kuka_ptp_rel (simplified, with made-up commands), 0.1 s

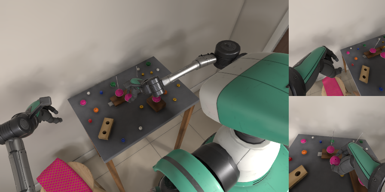R joints 96 18 -92 105 -139 82 -58, 534 84 87, 16 38 -91, 92 -39 0, 19, tips 15 22 124, 15 70 125, 6 43 67, -9 41 60, -21 40 54. L joints 63 87 -37 98 105 -63 17, 527 390 221, 1 -42 -91, -100 0 -1, 13, tips 15 -27 124, 15 -66 125, 6 -44 74, -10 -40 66, -22 -39 59. Torso joints 191. Base. Camera 39 348 841, 48 -34 -81, -59 -81 -1

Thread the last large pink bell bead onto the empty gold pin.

R: PTP_REL {A1 1.42, A2 2.88, A3 1.63, A4 0.38, A5 3.29, A6 -2.36, A7 -5.30}
R: GRIP(4.1)
